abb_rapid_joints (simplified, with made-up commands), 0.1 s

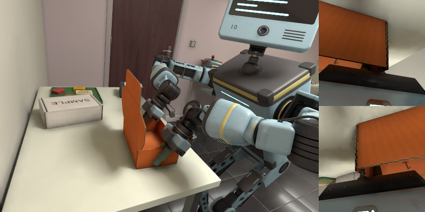R joints 129 29 -100 111 -122 79 -91, 572 -97 850, 56 -2 -83, 3 100 0, 9. L joints 134 33 -106 113 59 -72 87, 576 123 847, 56 -1 -83, 1 100 0, 10. Torso joints 306. Base. Camera 818 566 1253, -41 -83 -38, -91 38 16
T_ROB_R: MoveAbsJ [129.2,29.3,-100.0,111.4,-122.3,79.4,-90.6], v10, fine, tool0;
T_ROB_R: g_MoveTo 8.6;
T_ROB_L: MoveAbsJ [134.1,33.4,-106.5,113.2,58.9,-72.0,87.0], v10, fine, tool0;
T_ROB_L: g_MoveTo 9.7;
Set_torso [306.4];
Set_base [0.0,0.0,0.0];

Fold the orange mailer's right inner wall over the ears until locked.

T_ROB_R: MoveAbsJ [128.1,29.7,-101.0,111.4,-124.2,78.3,-90.3], v100, fine, tool0;
T_ROB_R: g_MoveTo 0.4;
T_ROB_L: MoveAbsJ [132.2,33.3,-108.1,113.3,54.6,-71.0,89.1], v150, fine, tool0;
T_ROB_L: g_MoveTo 8.0;
Set_torso [305.3];
Set_base [-0.1,0.0,0.0];
